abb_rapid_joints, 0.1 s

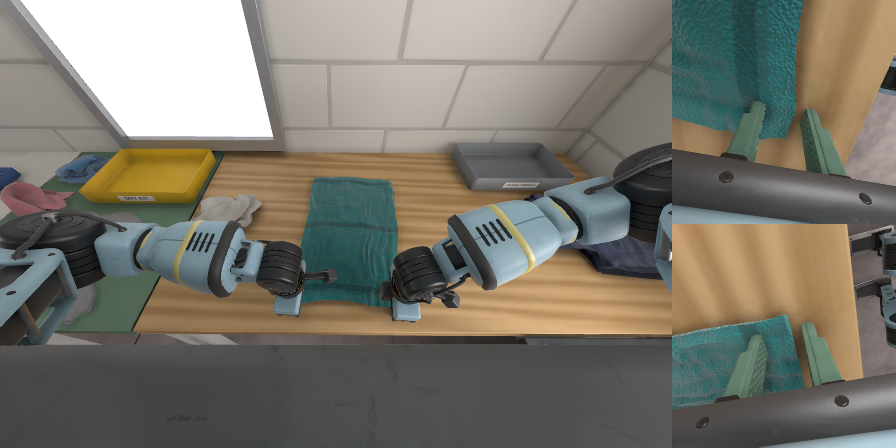R joints 110 30 -128 125 -118 61 17, 339 -143 814, 8 -1 -100, -99 7 -8, 33. L joints 90 31 -103 119 59 -79 0, 350 95 814, 8 -1 -100, -99 8 -8, 34. Torso joints 462. Base. Head 0 52. Camera 152 0 1373, 62 0 -79, 0 -100 0
T_ROB_R: MoveAbsJ [110.5,30.5,-128.1,124.9,-118.2,60.9,17.3], vmax, fine, tool0;
T_ROB_R: g_MoveTo 33.3;
T_ROB_L: MoveAbsJ [89.8,30.6,-103.2,119.4,58.7,-79.0,-0.2], vmax, fine, tool0;
T_ROB_L: g_MoveTo 34.0;
Set_torso [462.3];
Set_base [0.0,0.0,0.0];
Set_head [0.0,52.0];

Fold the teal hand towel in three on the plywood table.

T_ROB_R: MoveAbsJ [110.4,30.5,-128.2,124.2,-118.2,60.5,16.7], vmax, fine, tool0;
T_ROB_R: g_MoveTo 29.3;
T_ROB_L: MoveAbsJ [89.8,30.3,-103.1,118.7,58.8,-78.8,-0.7], vmax, fine, tool0;
T_ROB_L: g_MoveTo 30.0;
Set_base [0.2,-0.2,0.0];
